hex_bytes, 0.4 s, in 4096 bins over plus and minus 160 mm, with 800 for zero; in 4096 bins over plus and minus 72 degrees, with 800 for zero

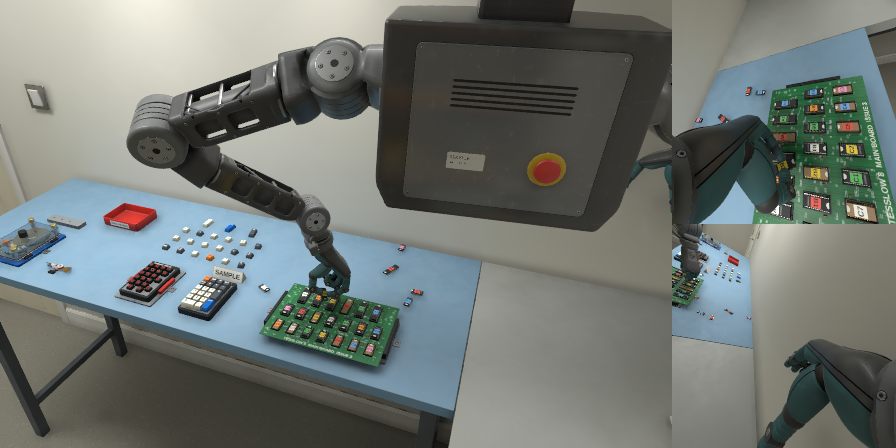R 693 496 941, 1 100 1, -60 0 80, 96, tips 15 -12 123, 21 106 124, 4 106 125, -13 107 122. L -22 746 896, -36 93 -10, -90 -37 -23, 4, tips 18 -33 106, 18 -60 108, 7 -44 66, -10 -41 59. Base. Camera 803, 1 52 85, 100 -1 0

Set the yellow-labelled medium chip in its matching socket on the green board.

8008008008008008000008008008008008008008008008008008008008F98618B4929765A2AFD4800800800800800800800800800800800800800800800
